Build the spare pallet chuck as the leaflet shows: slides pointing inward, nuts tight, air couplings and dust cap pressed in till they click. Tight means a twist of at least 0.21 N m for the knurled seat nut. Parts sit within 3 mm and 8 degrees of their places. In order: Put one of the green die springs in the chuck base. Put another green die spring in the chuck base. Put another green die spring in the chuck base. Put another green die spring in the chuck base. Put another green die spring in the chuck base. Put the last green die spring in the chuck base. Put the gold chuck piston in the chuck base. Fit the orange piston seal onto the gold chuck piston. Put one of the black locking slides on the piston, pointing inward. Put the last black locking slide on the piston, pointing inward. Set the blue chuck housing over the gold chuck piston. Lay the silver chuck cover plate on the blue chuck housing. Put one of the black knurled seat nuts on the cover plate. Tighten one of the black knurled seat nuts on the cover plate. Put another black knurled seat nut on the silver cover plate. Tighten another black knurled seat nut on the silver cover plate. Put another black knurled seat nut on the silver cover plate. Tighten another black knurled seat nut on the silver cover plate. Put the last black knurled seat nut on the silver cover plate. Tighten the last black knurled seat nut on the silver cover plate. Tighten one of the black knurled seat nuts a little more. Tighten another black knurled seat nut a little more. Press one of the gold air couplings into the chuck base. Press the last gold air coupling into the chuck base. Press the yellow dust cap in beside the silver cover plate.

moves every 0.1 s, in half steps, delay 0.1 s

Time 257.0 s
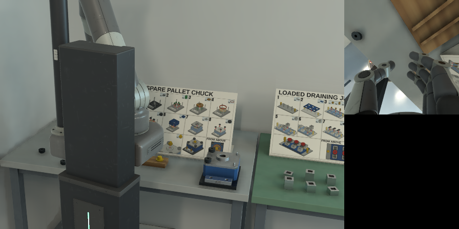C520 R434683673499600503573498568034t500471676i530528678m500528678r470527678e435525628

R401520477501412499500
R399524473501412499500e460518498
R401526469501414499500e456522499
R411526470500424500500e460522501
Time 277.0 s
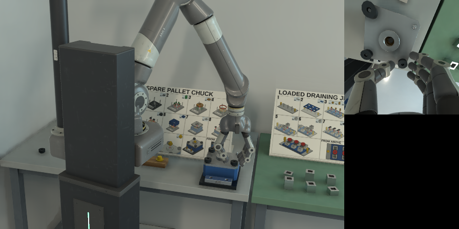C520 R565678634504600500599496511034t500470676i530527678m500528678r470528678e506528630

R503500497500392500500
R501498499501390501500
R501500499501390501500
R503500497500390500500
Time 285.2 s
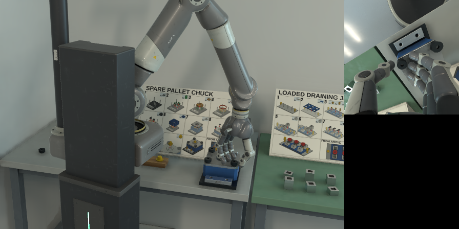C520 R566680633497600502425497567035t500470676i530528678m500528678r470527678e518529610

hold
hold
R500500500500504500500t500505499i500497500m500496500r500496500
R500500500500506500500t500506499i500496500m500495500r500495500
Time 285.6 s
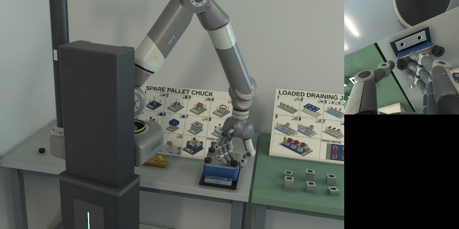C520 R566681633497600502421497562035t500470676i530528678m500528678r470527678e518529610

R500500500500508500500t500506500m500495500
R500500500500514500500t500505500i500496500m500495500r500495500
R499500499500538500500t500505500i500496500m500499500r500495500
R499500499500566500500t500499500i500496500
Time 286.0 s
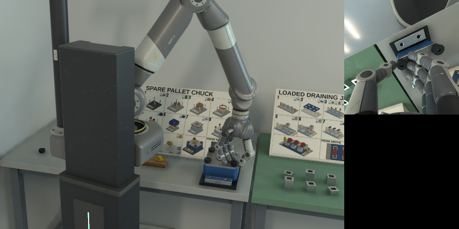C520 R566681633497600502426497567026t500475676i530524678m500524678r470522678e518529610

R496500498500590500500t500501499i500501500m500498499r500501500
R496500498500604500500t500506498i500499499m500495498r500499499
R497500500500608500500t500512496i500496499m500492498r500496498
R499500501500608500500t500515495i500494498m500490497r500493498
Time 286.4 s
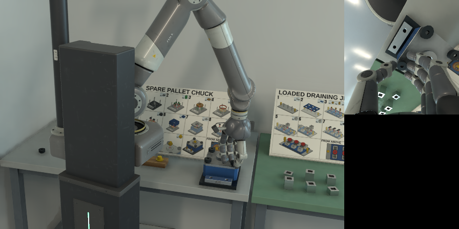C520 R565681633499600503481496598024t500476676i530522678m500524678r470520678e515528615

R499500501500610500500
R497500503500610500500i500497499m500489497
R498500504500610500500i500498500e477504548
R498500504500610500500m500488497r500499500
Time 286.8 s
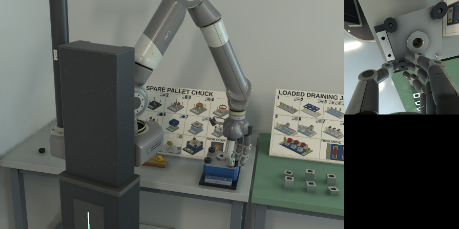C520 R565681633502600503551496586021t500479675i530516676m500524678r470514676e512528622

R500500503499610499500r500499500
R500500503499608501500t500512496i500499500m500487497
R500500503499608501500
R501500501500610500500
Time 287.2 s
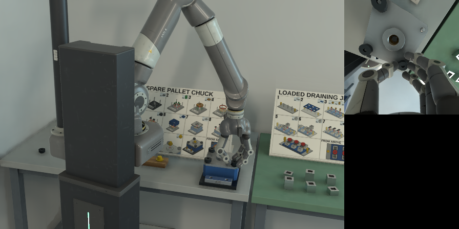C520 R564681634503600501600497508021t500480675i530515676m500525679r470513676e507530633

R501500501500610500500t500510496m500487496
R501500501500610500500t500508497i500501500m500489497r500501500
R501500501500610500500t500507498r500501501
R500500500500610500500t500506498i500502501m500490497r500502501
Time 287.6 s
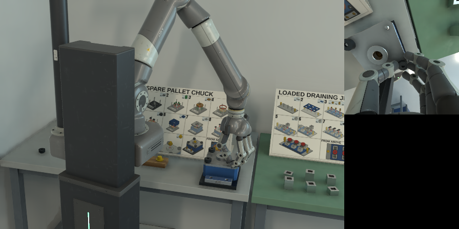C520 R565681635503600498572497431021t500480675i530514676m500525679r470513676e503534645

R500500500499610501500
R500500500499610501500t500506498i500502501
R500500500500610500500t500505498m500491497r500501500
R499500499500610500500t500504498
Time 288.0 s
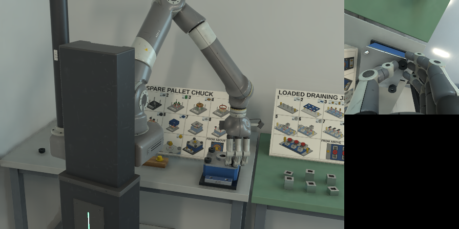C520 R566681635500600496496496400022t500480676i530516677m500525679r470514677e499542658

R499502499500610500500t500504499m500491498r500502501
R500502500500606500500m500490497r500501500
R499500499500594500500t500507498m500489497r500499500
R499500499501578501500
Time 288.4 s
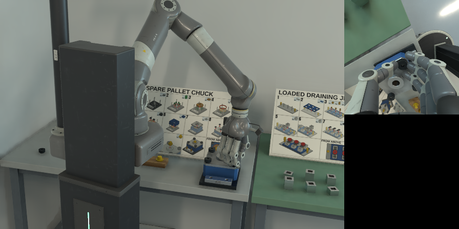C520 R566681634498600497430497429022t500479676i530517677m500524679r470515677e496553669

R499502501501546501500r500499500
R499502501m500491498
Rt500506498m500492498r500501500
Rt500505498
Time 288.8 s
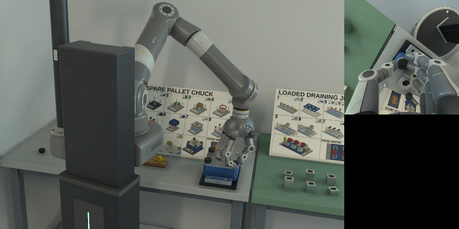C520 R566681634497600499405497469022t500479676i530517677m500524679r470514677e495558673

Rt500504499m500494498
R499500501500496500500t500501499m500498499
R499500501500494500500t500499500i500501500m500501500
R499498501500492500500t500498500i500503500m500502500r500502500
R499496501500486500500t500497500i500504500m500503500r500503500
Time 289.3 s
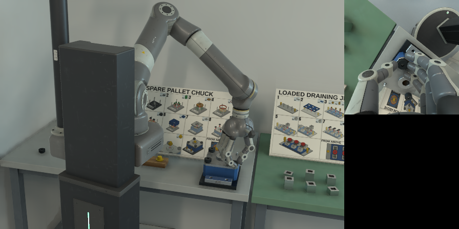C520 R566681634497600499406497466024t500478676i530517677m500525679r470515677e495558673

R497492500500462500500t500495500i500505500m500504500r500505500
R497488500500434500500t500493500i500507501m500505500r500510501
R499492501500410500500i500506501m500501499r500509501
R499496501499396501500i500505501m500499499r500507501
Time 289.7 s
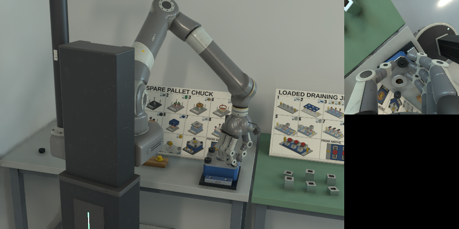C520 R566679634498600498419497441032t500474676i530522677m500529679r470520677e495552669

R499498501499390501500
R497500500500390500500
R496500498500390500500i500501500r500501500
R497500500500390500500m500499500
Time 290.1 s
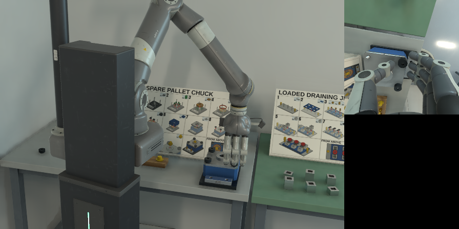C520 R565679634500600496498496400035t500470676i530527678m500529678r470527678e497542659

R497498500500390500500
R497498497500390500500
R497500497500390500500
R497500497501392501500
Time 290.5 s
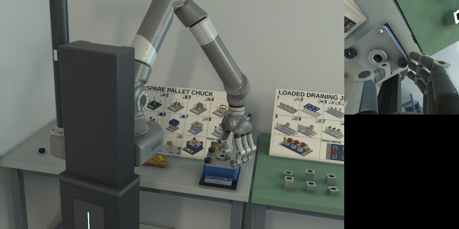C520 R565679634503600497574496433034t500470676i530527678m500528678r470527678e501534646

R499500499501392501500
R500498497500390500500
R500498497500390500500
R500500497500392500500
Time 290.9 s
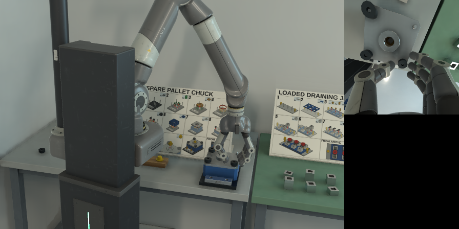C520 R564679634504600500600496500034t500470676i530527678m500528678r470527678e505529633

R502500496500392500500
R502500496500390500500
R501500499501390501500
R503500500501392501500
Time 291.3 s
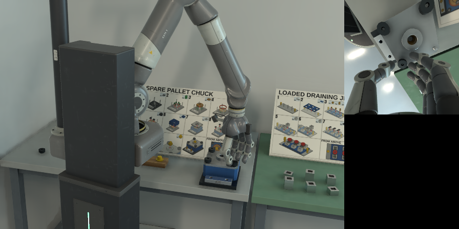C520 R565679633502600503558496581034t500470676i530527678m500528678r470527678e509527623

R501500499499392501500e517500474
R503500500500390500500
R503502500500390500500
R504504499500392500500
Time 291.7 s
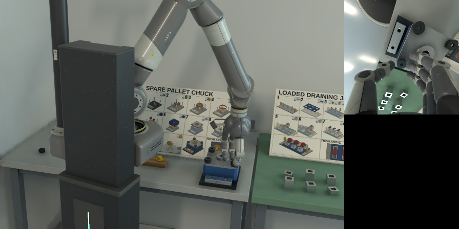C520 R565679633499600503478497598034t500470676i530527678m500528678r470527678e513527616

R503510503500404500500
R500512503500422500500
R500508500500456500500
hold
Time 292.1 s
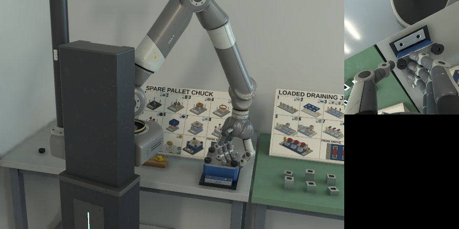C520 R566681633497600502423497563034t500470676i530527678m500528678r470527678e518529611

hold
R500500500500504500500t500505500i500496500m500495500r500496500
R500500500500506500500r500495500
R500500500500508500500t500506500i500495500m500494500
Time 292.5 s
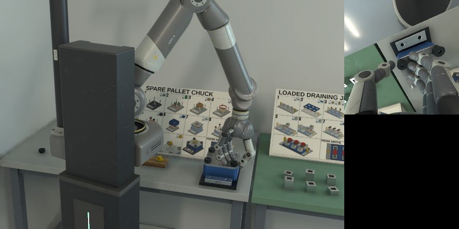C520 R566681633497600502422497563031t500472676i530526678m500526678r470526678e518529610

R500500500500514500500t500506500i500495500m500499500r500495500
R500500500500538500500i500496500r500495500
R499500499500566500500t500503499i500499500m500497499r500499500
R496500498500588500500t500507497i500498499m500493498r500498499
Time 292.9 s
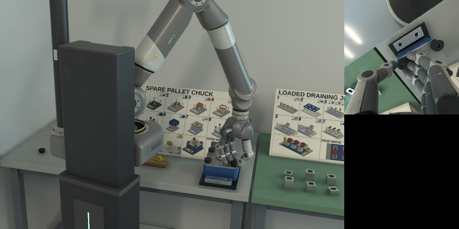C520 R566681633498600503438497578025t500477676i530520678m500525679r470520678e518529611

R496500498500602500500t500512495i500496498m500491497r500497498
R497500500500608500500t500513495i500495498m500491497r500495498e480498537
R496500501500610500500t500513495i500495498m500490497r500495498
R497498503500610500500i500497499m500489497r500497499
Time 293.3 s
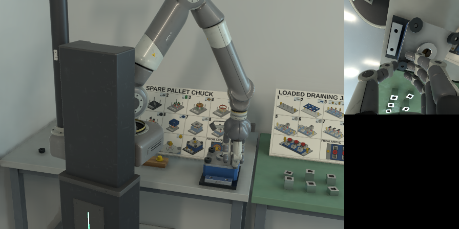C520 R565681633500600503512497599021t500479675i530517676m500524678r470517676e514528618

R497498503500610500500r500498500
R497500503500610500500m500488497
R498498504500610500500i500499500
R498498504500610500500r500499500
